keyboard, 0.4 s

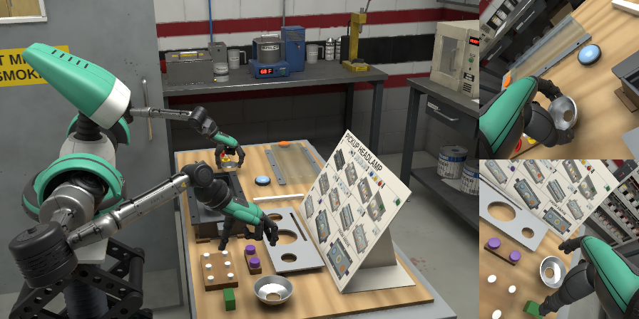R -2 617 929, 1 100 0, 98 -1 18, 96, tips 15 -12 123, 24 105 124, 6 106 125, -10 40 66, -22 39 60. L -62 723 1618, 0 100 0, -98 1 -18, 58, tips 15 -10 124, 24 -83 126, 6 -84 125, -10 -40 61, -21 -40 55. Base. Camera 773, -1 40 92, 100 3 0

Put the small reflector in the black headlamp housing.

L> a1 r19 s3 x15 ring 0 0 -3 little -1 0 -1
